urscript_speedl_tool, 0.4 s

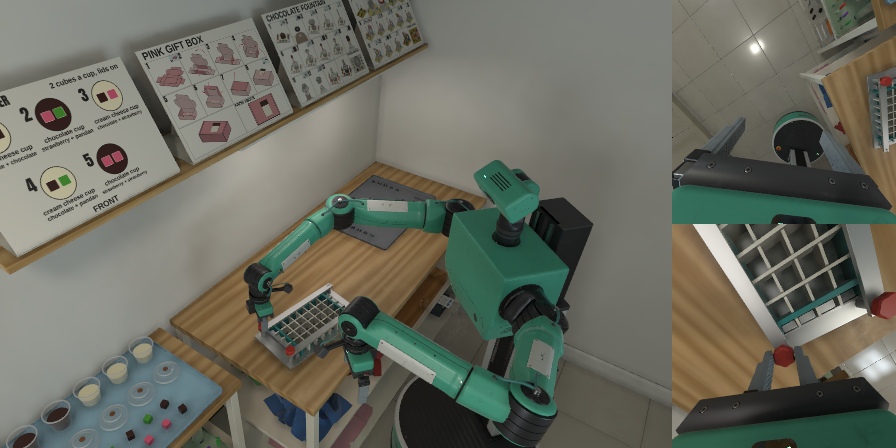R -216 1255 1151, 0 100 0, 43 0 -90, 30. L 68 1010 759, 0 100 0, -25 0 97, 110. Base. Camera 1329, 1 59 81, 100 -2 0

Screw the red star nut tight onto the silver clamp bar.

speedl(in_tool([0.000, 0.001, 0.000, 0.01, 0.01, 1.96]), a=5) # right
rq_move(255) # right
speedl(in_tool([0.000, 0.000, 0.000, 0.00, 0.00, 0.00]), a=5) # left
rq_move(0) # left
set_base([0.000, 0.000, 0.000])
